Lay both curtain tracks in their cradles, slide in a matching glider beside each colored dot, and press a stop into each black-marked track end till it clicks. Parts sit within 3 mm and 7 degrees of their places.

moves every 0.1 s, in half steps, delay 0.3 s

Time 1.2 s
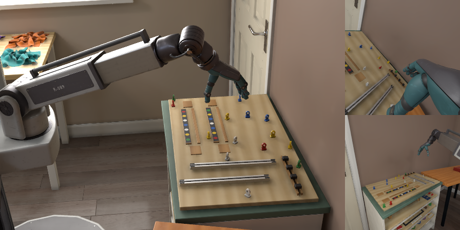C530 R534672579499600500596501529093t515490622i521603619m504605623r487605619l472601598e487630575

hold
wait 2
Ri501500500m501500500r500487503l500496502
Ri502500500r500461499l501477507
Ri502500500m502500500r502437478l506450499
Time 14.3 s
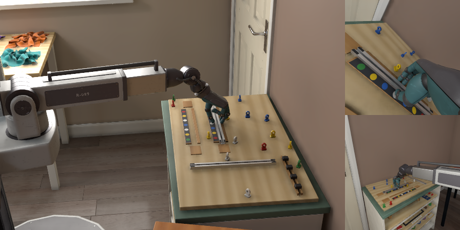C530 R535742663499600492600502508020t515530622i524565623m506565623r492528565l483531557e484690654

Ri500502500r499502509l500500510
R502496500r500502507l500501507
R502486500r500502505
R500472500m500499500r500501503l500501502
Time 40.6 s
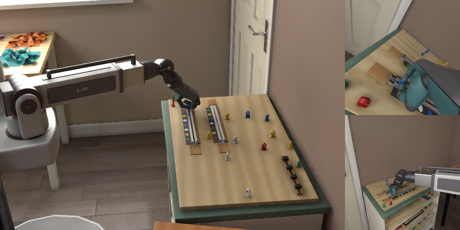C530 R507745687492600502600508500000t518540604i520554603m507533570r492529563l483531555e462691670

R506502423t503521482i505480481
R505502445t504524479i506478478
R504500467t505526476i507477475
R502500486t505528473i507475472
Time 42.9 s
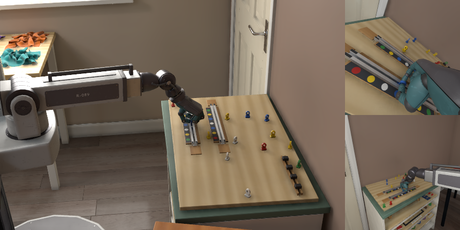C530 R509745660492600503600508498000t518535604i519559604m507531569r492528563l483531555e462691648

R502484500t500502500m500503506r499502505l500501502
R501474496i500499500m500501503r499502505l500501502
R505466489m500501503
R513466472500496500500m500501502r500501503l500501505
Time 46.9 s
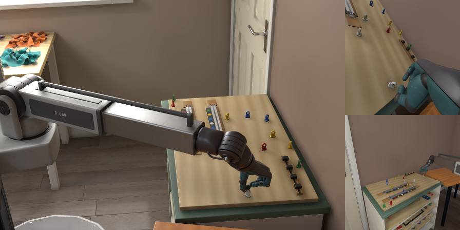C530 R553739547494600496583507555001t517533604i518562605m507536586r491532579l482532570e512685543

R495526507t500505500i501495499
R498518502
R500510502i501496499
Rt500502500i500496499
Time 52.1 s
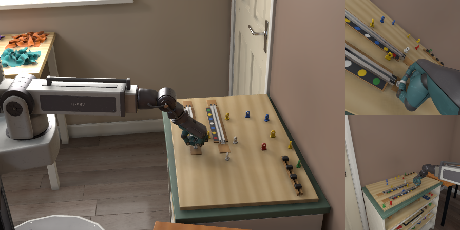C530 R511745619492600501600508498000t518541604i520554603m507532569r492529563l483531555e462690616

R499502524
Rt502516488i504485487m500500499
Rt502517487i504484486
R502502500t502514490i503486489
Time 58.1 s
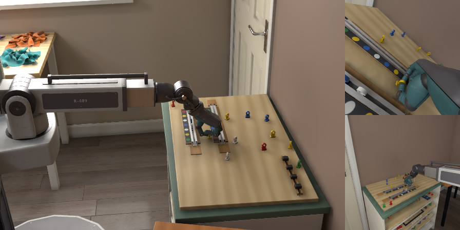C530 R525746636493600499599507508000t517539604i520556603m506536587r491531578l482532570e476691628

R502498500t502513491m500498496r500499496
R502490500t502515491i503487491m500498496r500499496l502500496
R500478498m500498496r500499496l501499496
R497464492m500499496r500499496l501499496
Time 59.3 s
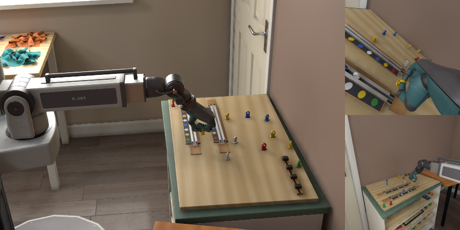C530 R517735624493600499600507502000t518541603i520554603m507532574r492528568l483530559e468683620

R500528498t502517487i504484486m500500497r500500496l500500498
R500516500t501514490i503487489
Rl501500500
hold
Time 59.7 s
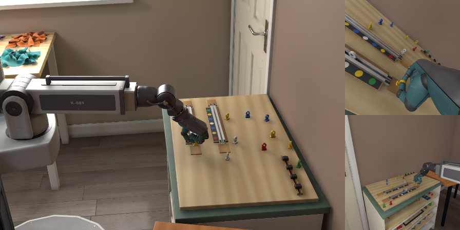C530 R511741617493600500600507498000t518541603i520554603m507533571r492528565l483531557e462688614

hold
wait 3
R502506504502500500500
R503510510502500502500
R502508516502500502500
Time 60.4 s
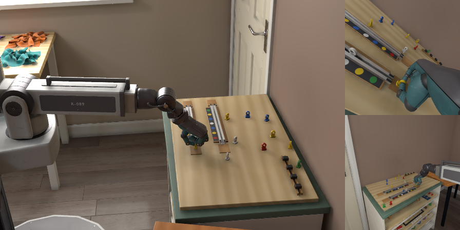C530 R511743617492600500600508498000t518541603i520554603m507532569r492528563l483531555e462689614

R501506522
R500504528
R498502533
R500502530t502517488i504484487m500500501r500501500l501500502
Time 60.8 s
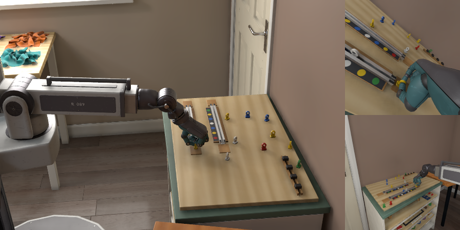C530 R511745619492600501600508498000t518541603i520554603m507532569r492528563l483531555e463690615

R501502520r500501499
R501502510t501514490i503486489l500500501
hold
Rt502516489i504485488
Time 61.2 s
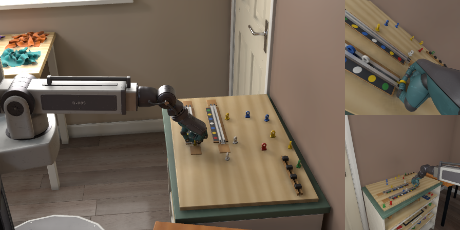C530 R510745625492600501600508498000t518541603i520554603m507532569r492528563l483531555e462691620

Rt502518486i504483485r499500499l501500501
R500502502t503523482i505480481
R501502508t504525478i506478477
R500502516t505527475i507476474
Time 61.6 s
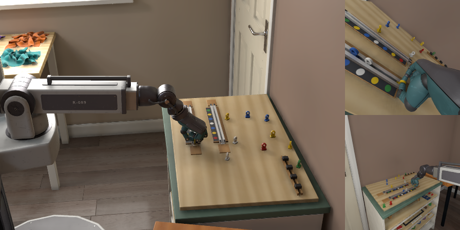C530 R510745626492600501600508499000t518541603i520554603m507532570r492529563l483531556e462691621

R500502532500502500500t505528473i507476472
R500502546
R499502553500502500500t505528474
R498502551
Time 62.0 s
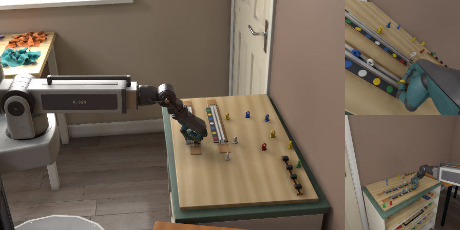C530 R510745628492600501600508498000t518541603i520554603m507532570r492529563l483531556e462691623

R501502536500502502500
R501502522
R502502512
hold
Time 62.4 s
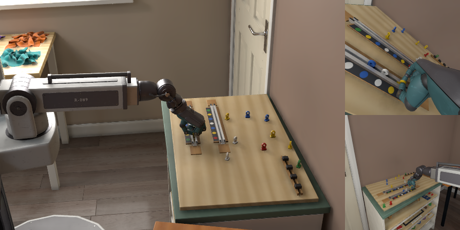C530 R510745639492600501600508497000t518541603i520554603m507532570r492529563l483531556e461691632

hold
hold
Rt502516489i503485488l500500501
Rt499500500i500501500r501500500l501500500
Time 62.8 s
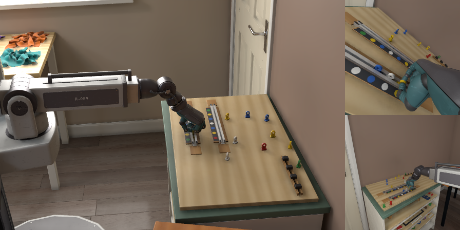C530 R509745642491600501600509496000t518541603i520554603m507532570r492529563l483531556e462690635

Rt500499500r501500500l501500500
Rr499500500l501500500
Rt501499500i500501500r499500500
Rt500498501
Rt499495500i499506502m500500501l500500501
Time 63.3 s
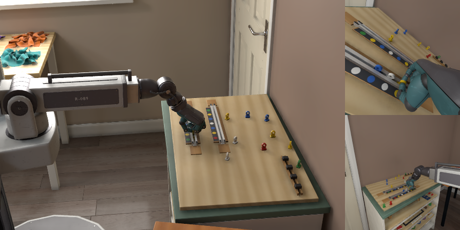C530 R510745642491600501600509496000t518540604i520555603m507532570r493529564l483531556e462691634

Rt500492501i499507502m500501508r500501507l500500505
Rt500495501m500502509r500501506l500499508
Rt500499500i499502500m499503510l500500507
R500494500m499503509r500500505
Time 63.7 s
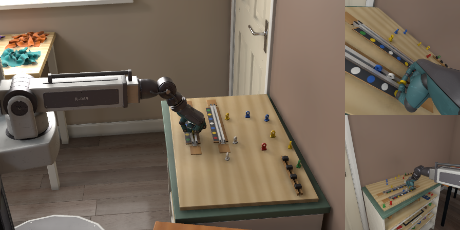C530 R510745642491600501600509496000t517536604i519559604m507532571r492529564l483531556e462691634

R500482500m500501503r499500505l499502506
R506472497500502500500m500501503r499500505l500502507
R511470495500506500500m500501503r500501503l500501502
R525474489500514500500r500501502l500501502
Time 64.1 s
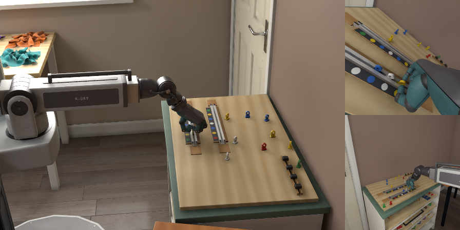C530 R509744642491600501600509496001t518533604i518563604m506535583r492530573l482531564e462690634

R548480480500528498500m500501502r500501501l500501502
R567488471500540500500
R580494466500546500500
R588498463498550500500m500500501
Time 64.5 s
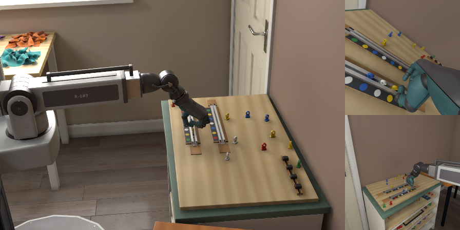C530 R513738640492600502599508488001t518534604i518562604m506536586r492530577l482532568e464685635

R590500460498552500500
R584504463498548498500
R573508469498542498500
R556510477498534498500
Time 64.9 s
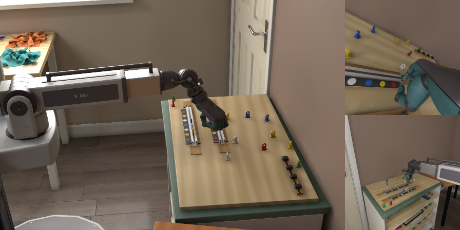C530 R531737632492600505588509453001t518534604i518562604m506536587r491531578l482533570e481684636

R536508483498522500500
R519504492500512500500
R508502497
hold
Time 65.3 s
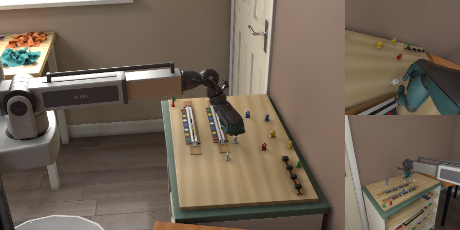C530 R545738626495600505571508430001t518534604i518562604m506536587r491531578l482533570e500685637

hold
R502506502500502500500
R504514503
R504524503498504500500
R504530503498504500500t500502500i500499500
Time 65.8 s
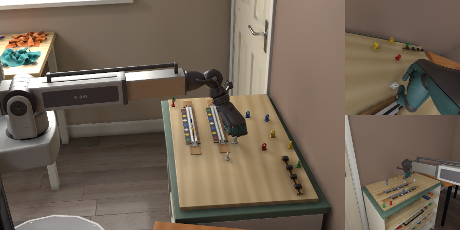C530 R547738626495600506568508427001t518534604i518562604m506536587r491531578l482533570e503685637

R504526503500502500500t500505500i501496499
R502518502i501495499
Ri501496499
R500502498i500496499
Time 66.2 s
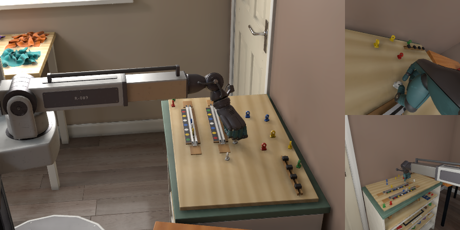C530 R548743626495600505566507425000t518534604i518562604m506536587r491531578l482533570e504690639

Rt500501500i500496499
R502500500t500502500i500496499
Rt500503500
Rt501505496i501495497m500500499r500500499
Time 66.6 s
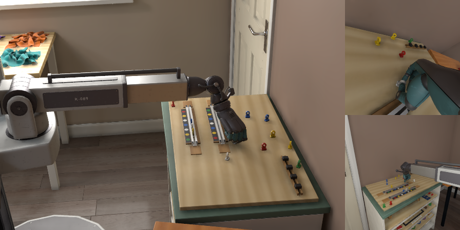C530 R548746627495600505566507425000t518539604i519557603m506536587r491531578l482533570e505692639

Rt503517487i504485488m500499496r500499496l501499498
Rt504525476i506477477m500498496l501499496
R500498500t505527474i507476474m500498496r500499496l502499496
R500488500t505528473i507475473m500498496r500499496l502500496
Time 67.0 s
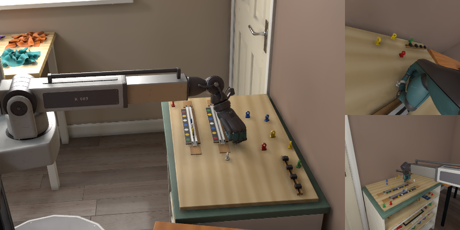C530 R548746627495600505566507425000t517540604i519555603m506536587r491531578l482533570e505692639

R500476500m500498496r500499496l502500496
R497462506500498500500m500499496r500499496l501499496
R490452519500494500500m500499496r500499496l500499496
R477454543500488500500m500499496r500499496l500499496
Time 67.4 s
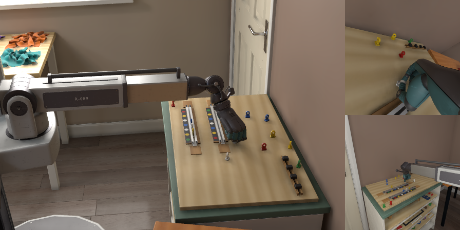C530 R548745627495600505566507425000t518541604i520554603m507534582r492530574l483531565e505691639

R464464565500480500500m500499496r500499496
R454476582500474500500m500499496r500500496l500501498
R449488591500470500500
R450496595500470502500m500500497r500500497
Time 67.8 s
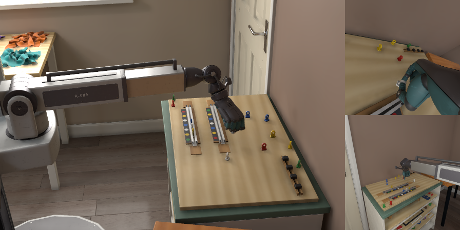C530 R545735632495600505570507429000t518541604i520554603m507532577r492529569l483530559e501683642

R450498595500470502500
R448500595502470500500i507475472m500501498r500500497l501500500
R447502593502470500500
R449502593502470502500
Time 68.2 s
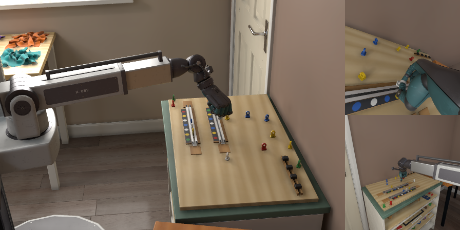C530 R534732651494600503583507445000t518541604i520554603m507532572r492528566l483531557e488680655

R450500595502470502500
R450502595500470502500
R449506593500470502500
R451514589502472502500
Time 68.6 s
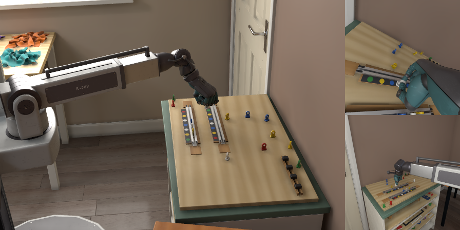C530 R522732672493600502594507466000t518541604i520554603m507532570r492528564l483531556e476680667

R456524580502474500500
R469536560502480500500
R482542537502488502500
R494538515
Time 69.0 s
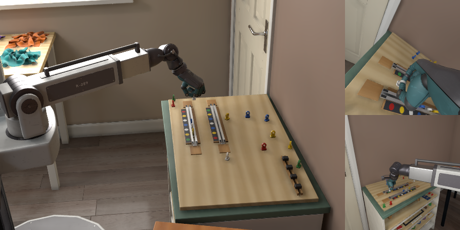C530 R511733693493600500599507488000t518541604i520554603m507533570r492528564l483531556e465681680

R498528502
R502516498
hold
R502500498
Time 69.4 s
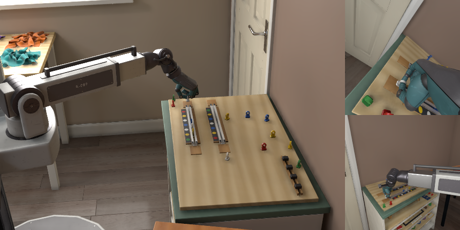C530 R506741703493600500600507498000t518541604i520554603m507533570r492528564l483531556e461688685

hold
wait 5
R503504496500500502500
R503508492503498506500
R504508483503498506500
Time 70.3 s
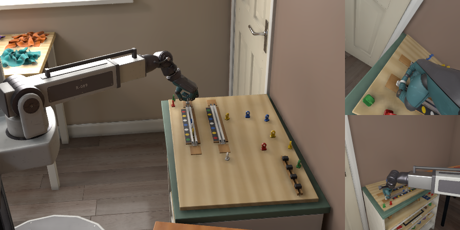C530 R506743703492600500600508498000t518541604i520554603m507533570r492528564l483531556e461689685

R505504475501500504500
R504502469
R504502465
R502500469
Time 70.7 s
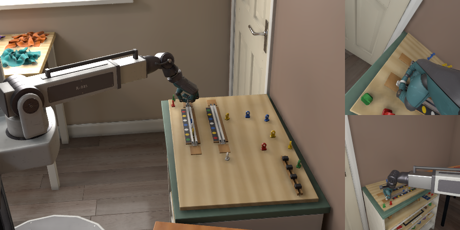C530 R506745701490599501599510499000t518541604i520554603m507533570r492528564l483531556e463690683

R503500475
hold
R501500496
hold
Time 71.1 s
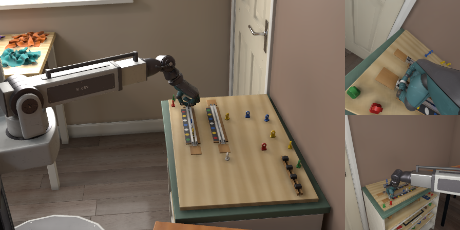C530 R506745694489599501599511499000t518541604i520554603m507533570r492528564l483531556e463690677

hold
R503500492
R502500482
R504500465
R504500449500502500500
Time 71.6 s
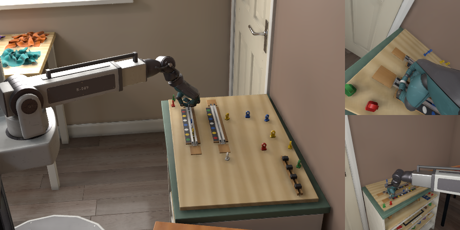C530 R506745693489599501599511499000t518541604i520554603m507533570r492528564l483531556e463690676

R504502437
R505502431500502500500
R506500435
R505502445500502500500
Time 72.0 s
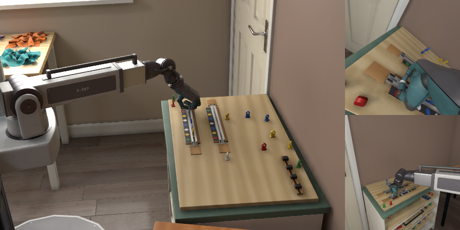C530 R507745686489599501599511498000t518541604i520554603m507533570r492528564l483531556e463690670

R503502461
R503500475
R502502488
hold
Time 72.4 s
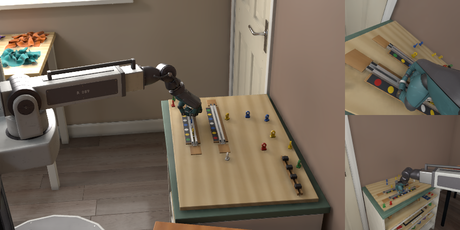C530 R508745672489599502599511497000t518541604i520554603m507533570r492528564l483531556e463690659

hold
hold
Rt502516489i503485488r500500499
Rt500500501i500500501r500500499
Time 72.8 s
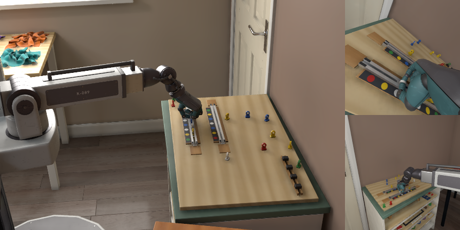C530 R508745669489599502599511497000t518541604i520554603m507533570r492528564l483531556e462690656

Rt500499500i500501500r499500500
Rr499500500
Rt500499500i500501500r500500499
R502500500t500499500i499502501r500500499
Rt500495501i499506501m500500501r501500500l500500501
Rt500492500i499508502m500500503r500501506l499500502
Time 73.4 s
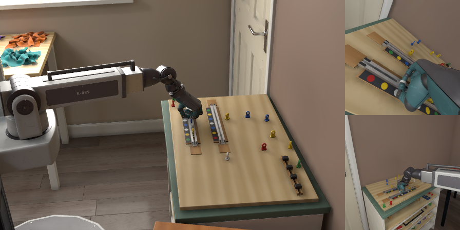C530 R508745669489599501599511497000t518539604i520555603m507533570r492528565l483531556e462690656

Rt500494500i499505501m500502511l499500507
Rt500498500m500501507r499502509l499501510
R500494500t500501500m500501504r499502508l500501507
R500486500m500501503l500501506
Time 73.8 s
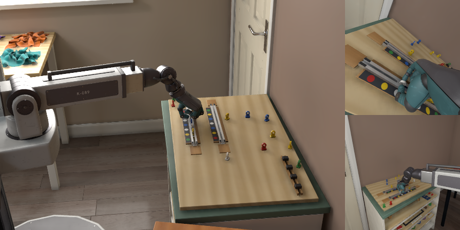C530 R508745669489599501599511497000t518533604i519562604m507533573r492529568l483531558e463690656

R504478499500502502500l500501505
R506472499500504500500m500501503
R516474498500510500500m500501503
R530478498500522500500m499501503
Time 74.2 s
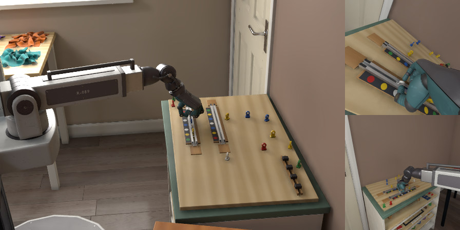C530 R508743669489599501599511496000t518533604i518563605m507534580r491531577l482532568e462689656

R546484500500534498500m499501503
R561490502500544498500m500501503
R569494501498552498500m500501503
R573498501498554498500
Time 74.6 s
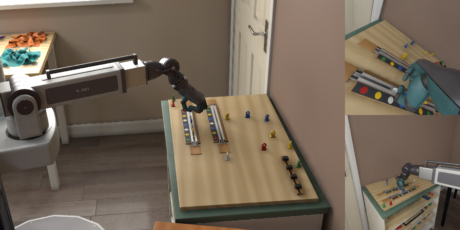C530 R512737669489599503598511484000t518534604i518563605m506535584r491531578l482532570e466684658

R573500501498554498500
R571504501498554498500
R564506500498548498500
R555508501498540498500
